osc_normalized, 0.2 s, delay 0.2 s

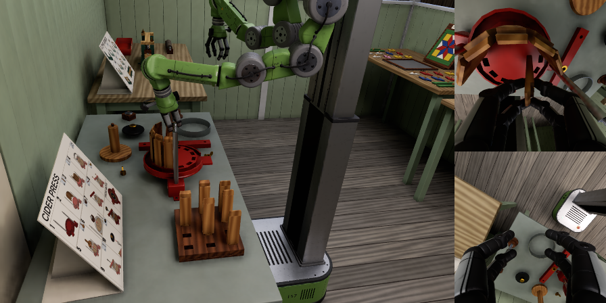R 258 -531 332, 0 0 -100, -53 85 0, 50, tips 18 -33 147, 18 33 147, -18 33 146, -18 -32 146. L 517 12 206, -22 -26 -94, 24 -95 20, 8, tips 19 11 146, 18 -14 146, -18 -4 146, -18 6 146. Base. Camera 591 1223 765, -20 -85 -48, -98 20 6

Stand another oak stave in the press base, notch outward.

[0.000, 0.000, 0.000, 0.000, 0.000, 0.000, 0.20, 0.000, 0.000, 0.000, 0.000, 0.000, 0.000, 0.000, 0.000, 0.000, 0.000, 0.000, 0.000, 0.009, -0.070, 0.019, 0.083, 0.018, 0.001, 1.00, 0.000, 0.000, 0.000, 0.000, 0.000, 0.000, 0.000, 0.000, 0.000, 0.000, 0.000, 0.000, 0.000, 0.000, 0.000]
